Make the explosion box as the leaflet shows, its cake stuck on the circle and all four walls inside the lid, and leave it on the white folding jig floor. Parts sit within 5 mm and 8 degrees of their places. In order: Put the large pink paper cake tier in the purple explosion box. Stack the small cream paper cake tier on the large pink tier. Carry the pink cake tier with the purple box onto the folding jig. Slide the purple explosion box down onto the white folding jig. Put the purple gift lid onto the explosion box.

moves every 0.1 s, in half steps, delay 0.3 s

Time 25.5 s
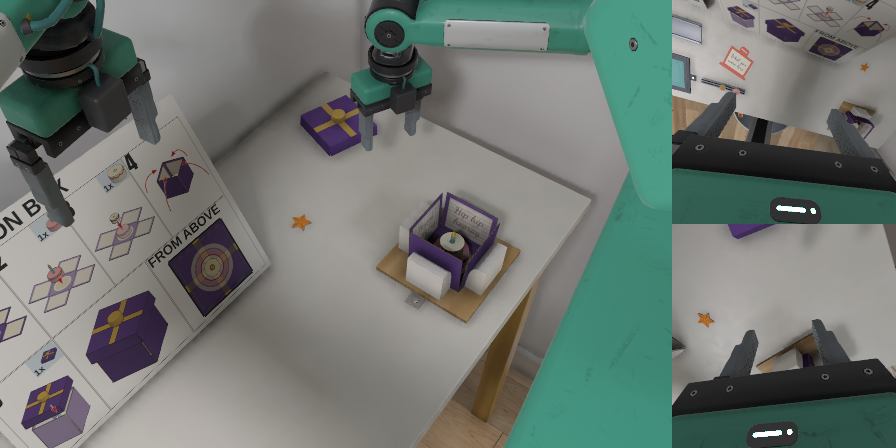C550 R516692458500600499589501545065e606626429 L445620368501600499550500587110e423572276

R444524593504478499500
R448532588503480499500
R464538566503484499500
R479536537504488501500
R493522516
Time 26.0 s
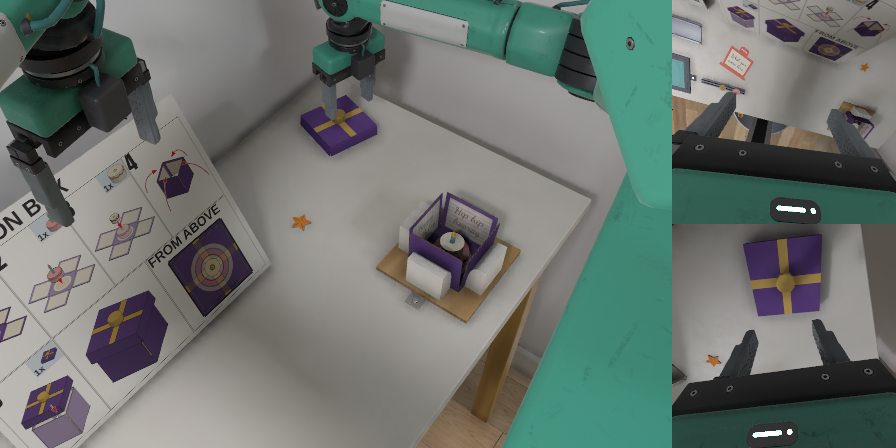C550 R501698483500600499579501562065e581636430 L445620368501600499550500587110e423572276

R499506504504498501500
R503498499
hold
R503500499501500498477
R504516499
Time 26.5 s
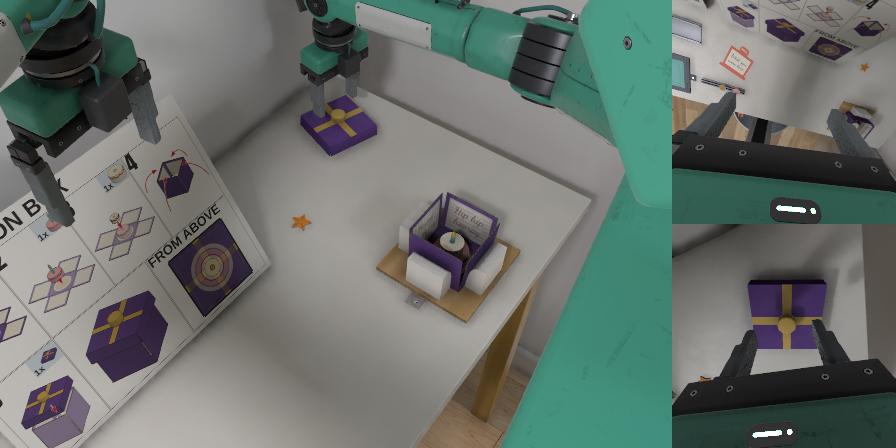C550 R497705491499600500574501568065e567637429 L445620368501600499550500587110e423571276

R507532498
R509538499
R503532497502500501500
R501516496
hold
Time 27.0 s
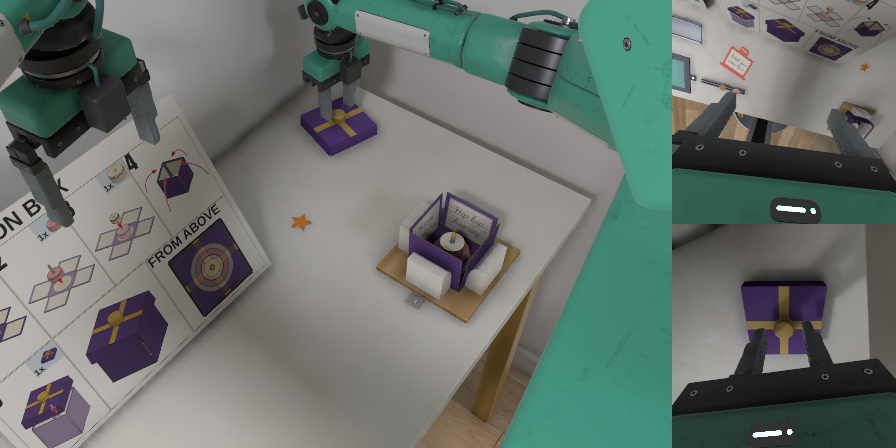C550 R498710491500600500574500568042e566638428 L445620368501600499550500587110e423572276

hold
hold
R501498496500502500460
R501498496500500500460
R501496498500500500466
R501496498
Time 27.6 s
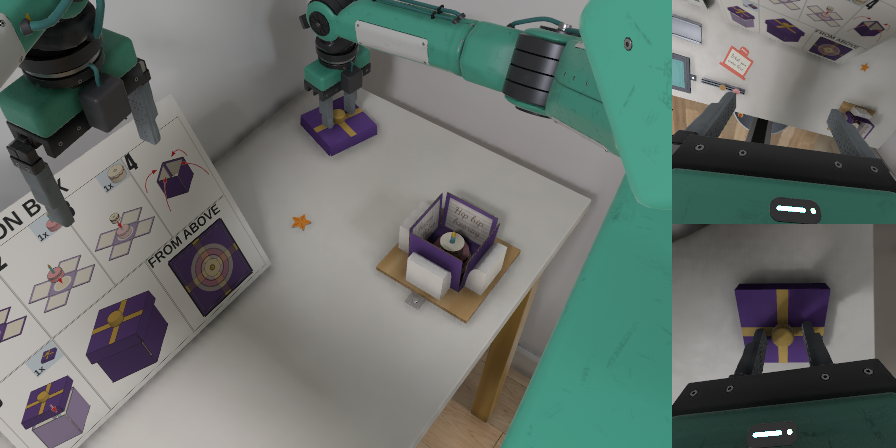C550 R498713491500600501574499568042e565640427 L445620368501600499550500587110e423572276

R501492496
R502470494
R508444490500498500500
R524430466500494500500e560478515
R543434438500490500500
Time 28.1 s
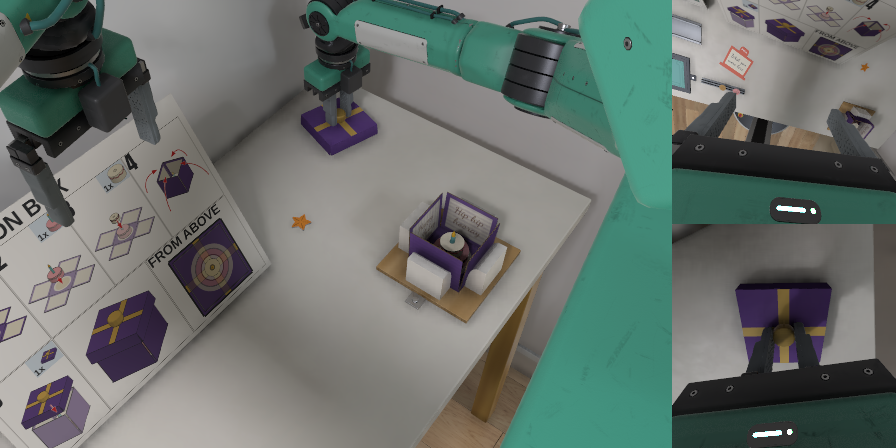C550 R498713491500600500574500567024e565640427 L445620368501600499550500587110e423572276

R556444419500488500500
R561454410497488501500
R562462407496488501500
R562464407496488499500
R561464409498488499500
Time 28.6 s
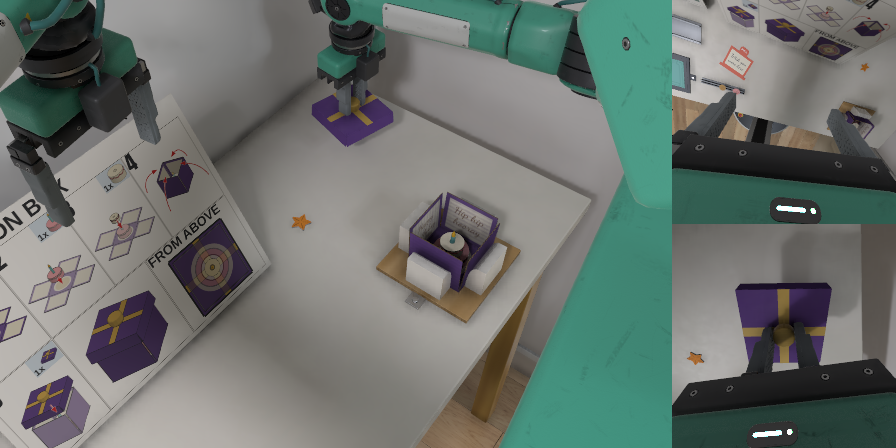C550 R505698481500600502570499572024e584634430 L445620368501600499550500587110e423572276

R562462407498488499500
R564462407498488499500
R564462407498488499500
R564464407498488499500
R561466409498488499500
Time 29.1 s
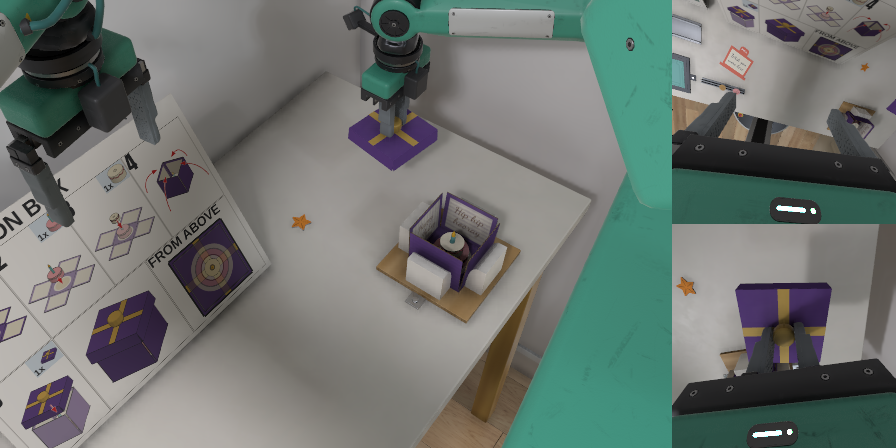C550 R521689457500600501561499579024e609620430 L445620368501600499550500587110e423572276

R562470407497488501500
R561478410497488501500
R548498429498490499500
R532514454498494499500
R516514478
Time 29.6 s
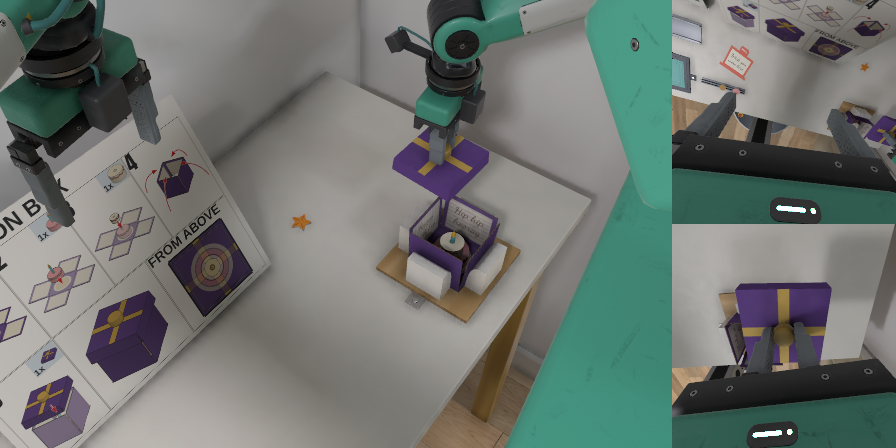C550 R536680434500600501552499585024e622589429 L445620368501600499550500587110e423572276

hold
hold
hold
R497506482498500512500
R495514471496500524500e504478493
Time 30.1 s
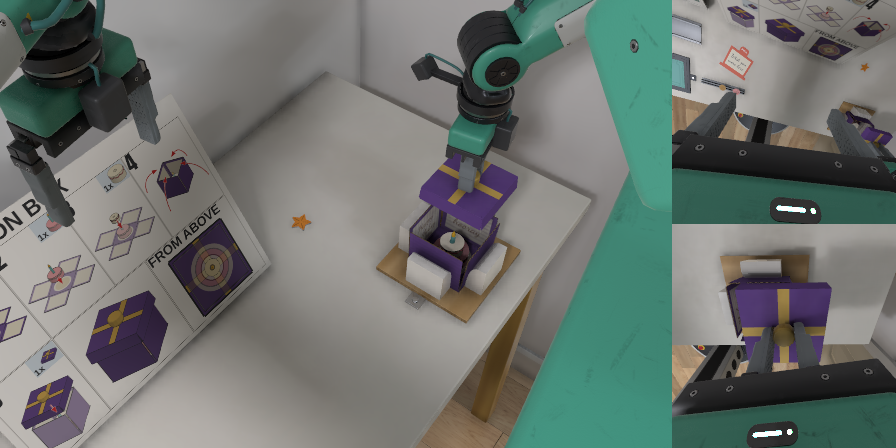C550 R543682424500600500548500588024e622578428 L445620368501600499550500587110e423572276

R494522467497500528500
R493524468497500528500
R497524478498500518500
R497520491
R497518497
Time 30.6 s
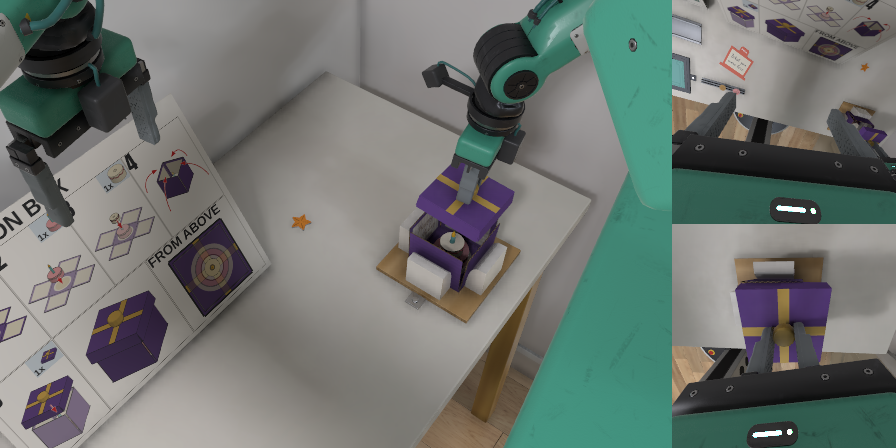C550 R542685419487599498547508588024e623574427 L445620367501600499550500587110e423572276

R495512496
R491506495
R489500496
R490500497
R493502496
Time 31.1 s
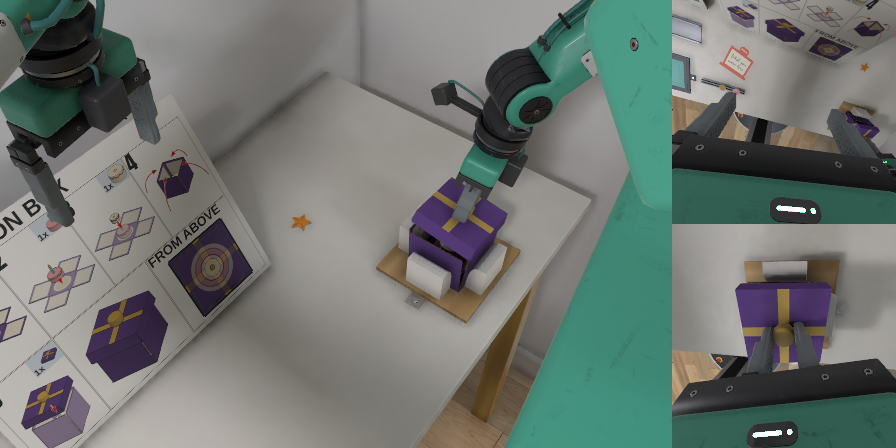C550 R541691417479598497547512588024e623577427 L445620368501600499550500587110e423572276

R497506497
R499508497501500498500
R499510497501500490500
R499510497503500484500
R499510497504500480500
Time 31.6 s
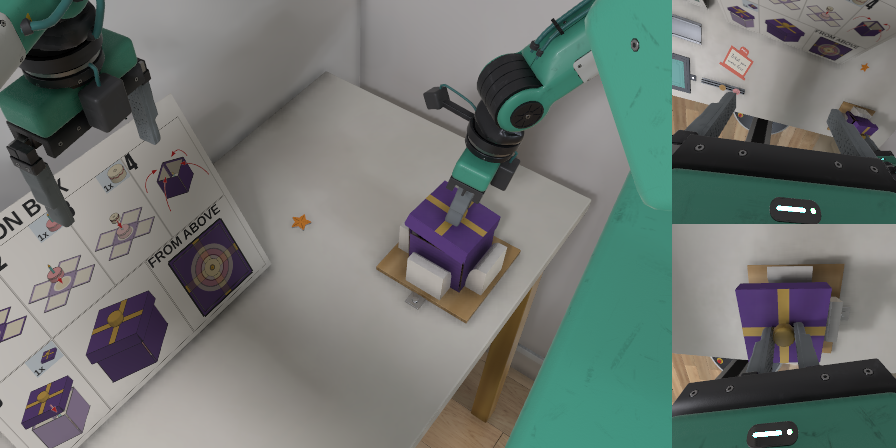C550 R539692417479598498547512588024e623581428 L445620368501600499550500587110e423572276

R501510498503500478500
R501510498502500482500
R503510497502498488500
R501508496502498492500
R501508496
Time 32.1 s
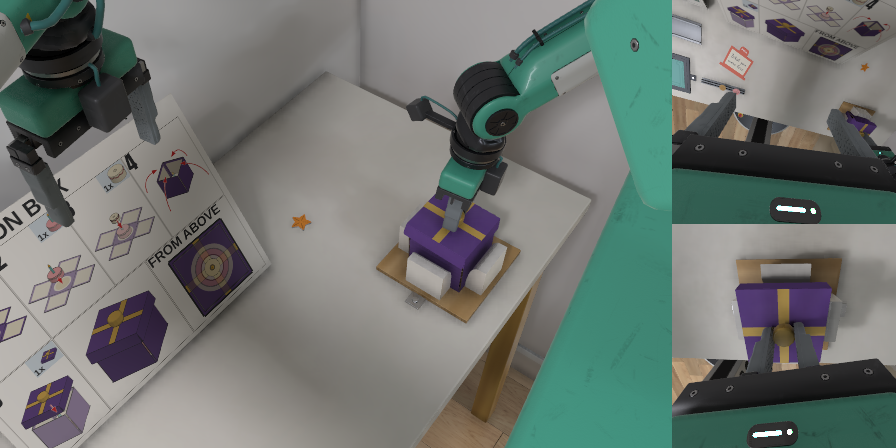C550 R539695417493600499548504588024e622594429 L445620368501600499550500587110e423572276

R501506496500500500500
hold
hold
R501506498497500501526
hold
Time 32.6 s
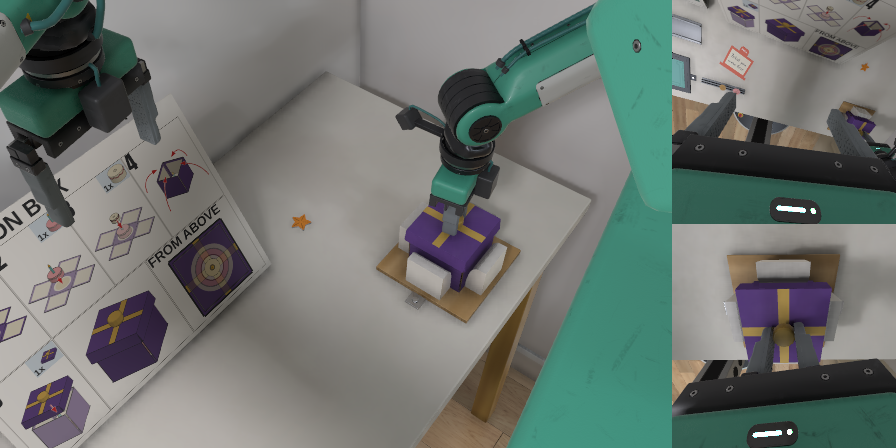C550 R539697417500600501548499588024e621600429 L445620367501600499550500587110e423572276

hold
R503504497500500500500
R503498497
R503476499
R503448499
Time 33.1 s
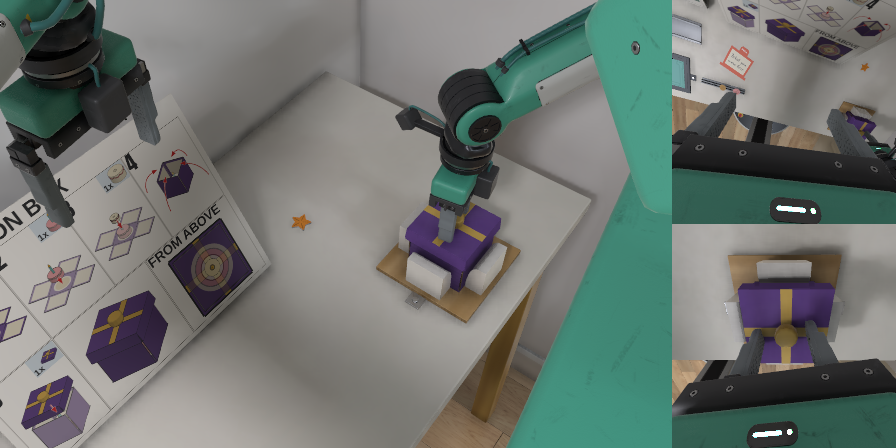C550 R539697416500600500547500588050e621600429 L445620367501600499550500587110e423572276

R501416496
R502402494
R501412496
R501436498
R501468498
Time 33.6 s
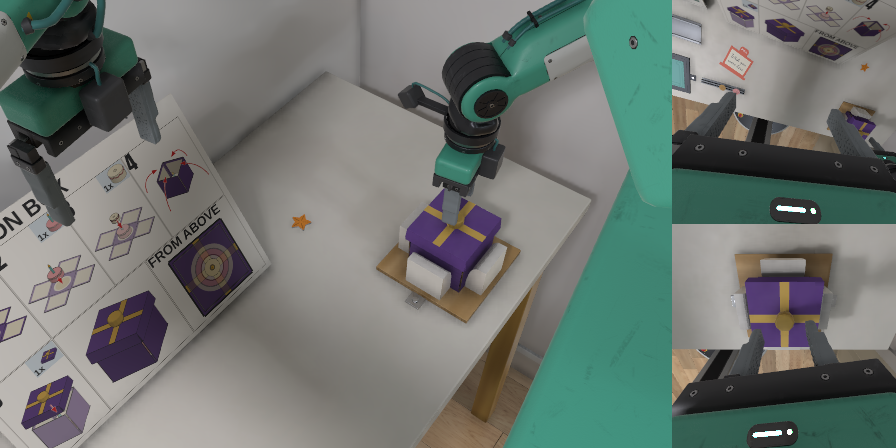C550 R539685417499600500548500588050e622592429 L445620368501600499550500587110e423572276

hold
hold
hold
hold
hold
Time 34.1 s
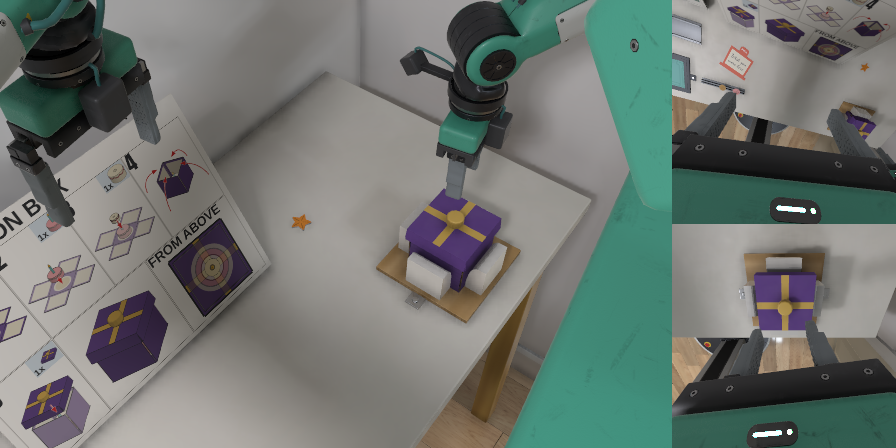C550 R539674416499600500548500588050e623581428 L445620368501600499550500587110e423572276

hold
hold
hold
hold
hold
hold
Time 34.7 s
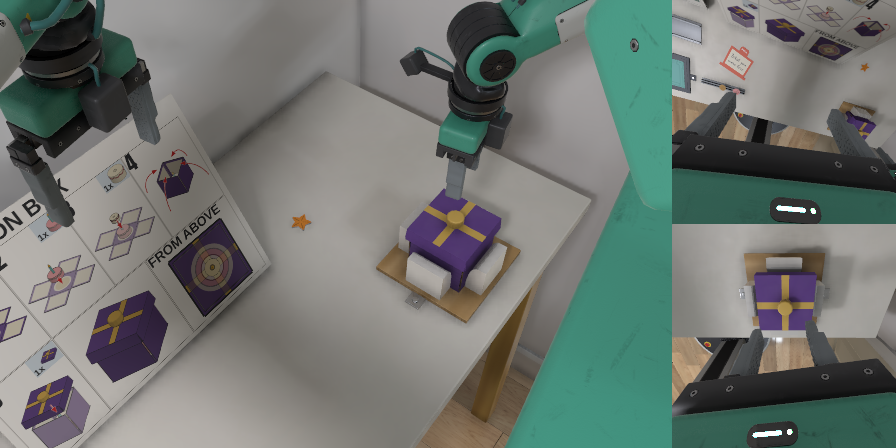C550 R539674416499600500548500588050e623581428 L445620368501600499550500587110e423572276

hold
hold
hold
hold
hold
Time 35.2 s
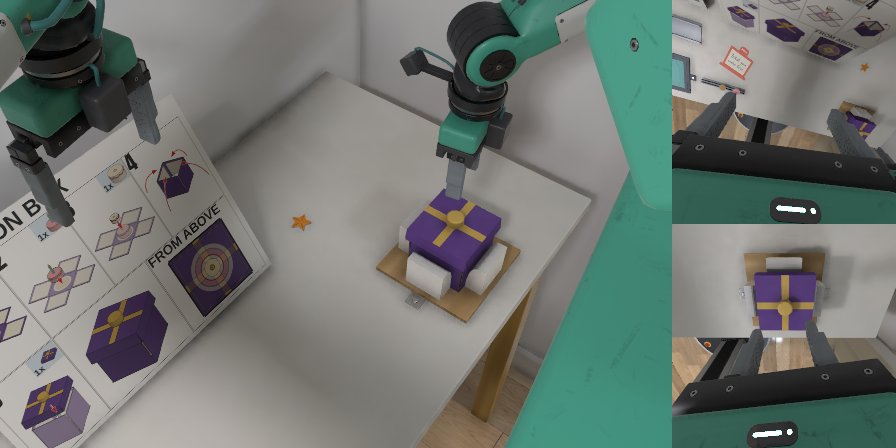C550 R539674416499600500548500588050e623581428 L445620368501600499550500587110e423572276

done
